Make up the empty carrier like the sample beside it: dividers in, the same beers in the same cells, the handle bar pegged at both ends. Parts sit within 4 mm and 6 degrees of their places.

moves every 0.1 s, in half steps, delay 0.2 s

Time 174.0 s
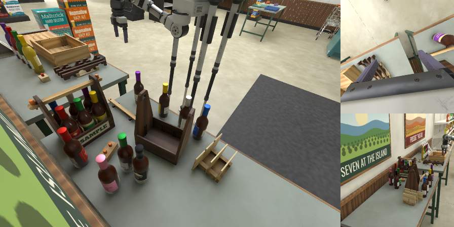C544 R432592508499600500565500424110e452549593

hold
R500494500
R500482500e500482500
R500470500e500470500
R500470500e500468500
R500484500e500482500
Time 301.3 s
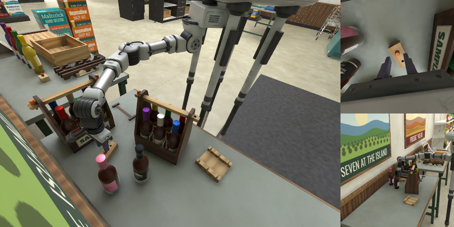C544 R439651345500600499416501555034e459581432

hold
R501518501
R501536501
R501544501
R499536499
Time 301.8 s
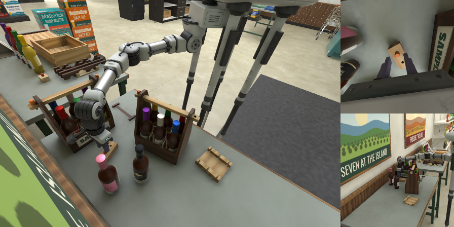C544 R440653345500600499416500555034e459583432

R500522500
R500508500
hold
hold
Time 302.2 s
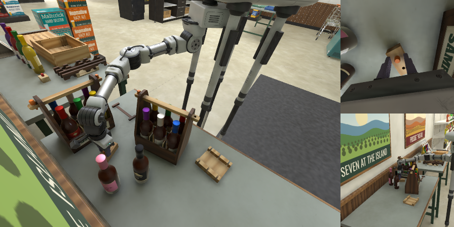C544 R440660345500600499416501555034e460586431

R500500500500498500466
hold
hold
hold
hold
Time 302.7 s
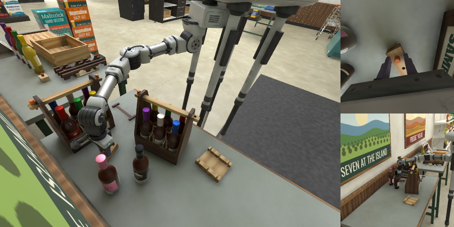C544 R440660345500600499416501554034e460586431

hold
hold
hold
R500488500
R500468500
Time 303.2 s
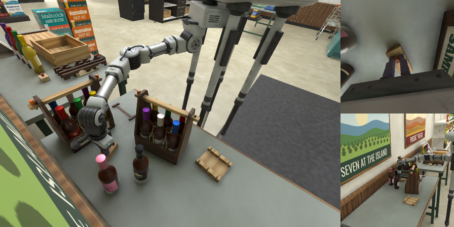C544 R440660345500600499416501554014e460586431

R501442499500498500500
R506418500500490500500
R521398500499480499500
R540388504500468500500e488452519
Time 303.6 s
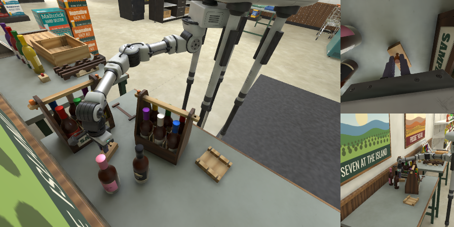C544 R440649344500600499415500552014e459580432

R563388505500460500500e491452516
R575392506501454499500e496448510
R587398505501448499500
R594402506501444499500
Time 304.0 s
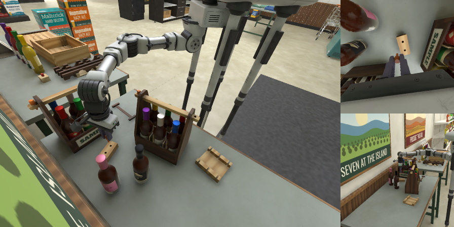C544 R451627345500600499404500528014e457570436

R598406508500442500500
R601412507500440500500
R604416507501440499500
R607418507501440499500
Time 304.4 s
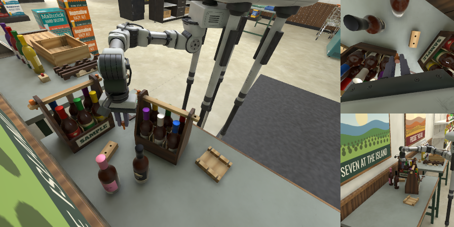C544 R470607347499600499401499488014e458560436

R608420508501440499500
R611426508500440500500
R614432508500442500500
R618438509500444500500
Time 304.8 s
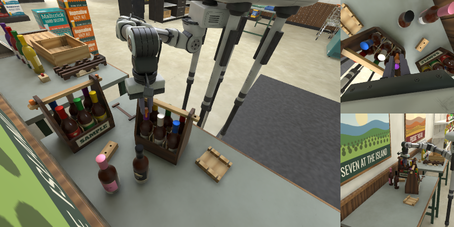C544 R492591349500600499415499448014e462552431

R622450511501448499500
R625468510501454499500
R617498508500462500500e537502453
R597528506500468500500
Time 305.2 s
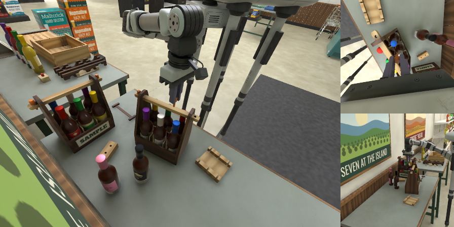C544 R517581351500600499439499420014e470546423

R568548505500478500500
R536552502501488499500
R513540501
R501520501500498500500
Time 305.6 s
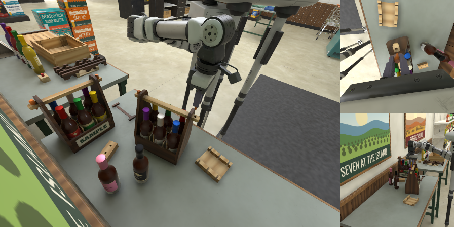C544 R532588352499600499454499411014e474550417

hold
R499498499
hold
R500506497
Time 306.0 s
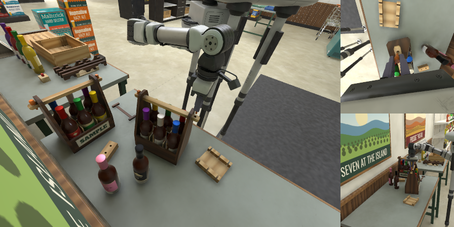C544 R532591352500600499455499411014e474551417

R498516496
R498524496501500501500
R499526499
R500528500
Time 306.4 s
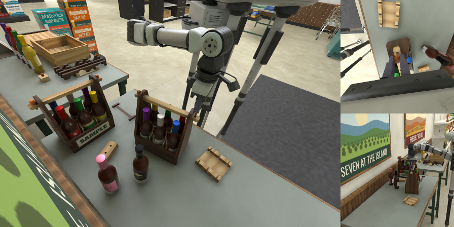C544 R532594351499600500454499411014e474553417

R500530500
R500532500
R500536500
R500530500
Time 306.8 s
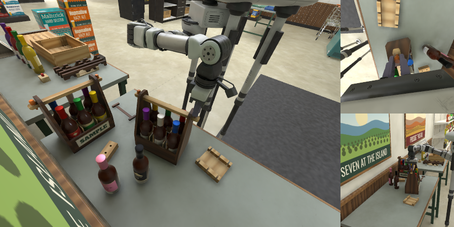C544 R532598352499600500454500411014e473555416

hold
hold
R500504500
R501496501
R501494501
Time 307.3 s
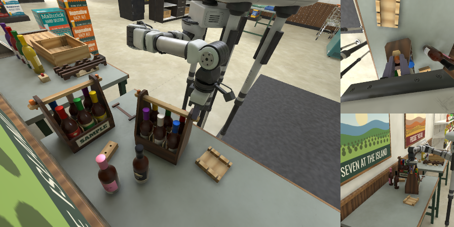C544 R532601352499600500454499411014e473556416

hold
hold
R500498500500500500540
R500498500500500500540
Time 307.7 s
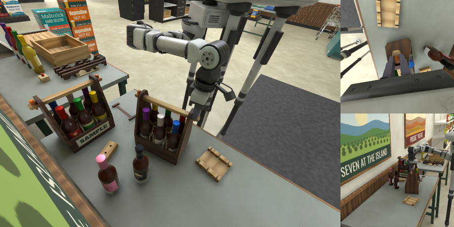C544 R532600352499600500455500411014e473555416

R500498500500500500540
R500498500500500500540
R500500500500500500527
hold
hold
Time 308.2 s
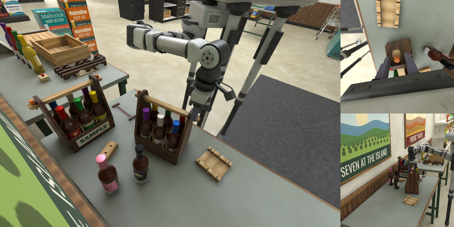C544 R532600352499600500455500411054e473555416

hold
R500498500
R500482500
R501464501
R512446508
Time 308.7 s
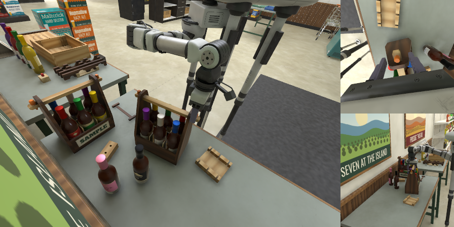C544 R532599352499600500454500411060e473555416

R528440517
R551450530
R566468538
R561482534
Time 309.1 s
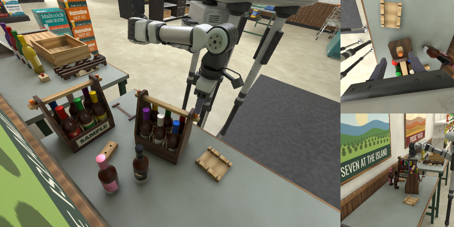C544 R537588355499600500454500411060e476549416

R547490526
R525494514
hold
hold
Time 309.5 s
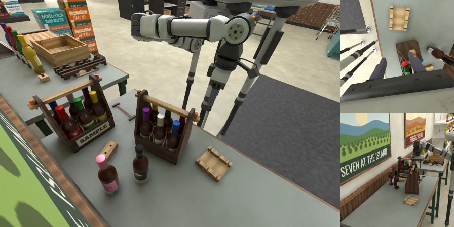C544 R547585360499600500454499411060e479546414

hold
hold
R500502500
hold
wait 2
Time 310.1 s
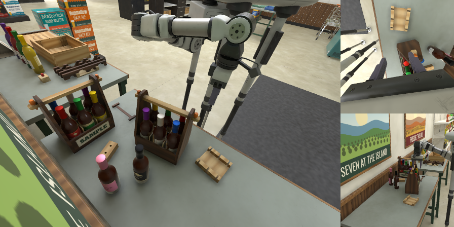C544 R547586361499600500454500411060e479546414

hold
hold
hold
hold
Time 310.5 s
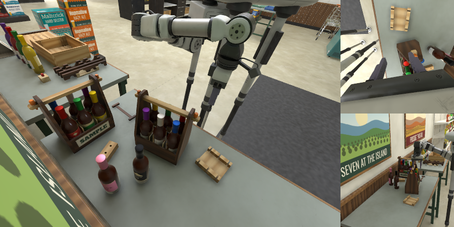C544 R547586361499600500454500411060e479546414

hold
hold
hold
hold
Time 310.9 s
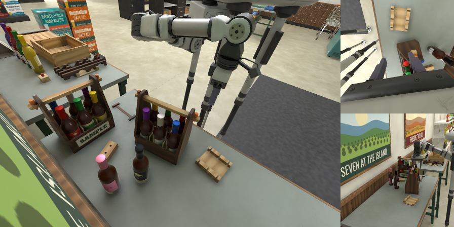C544 R547586361499600500454500411060e479546414

done
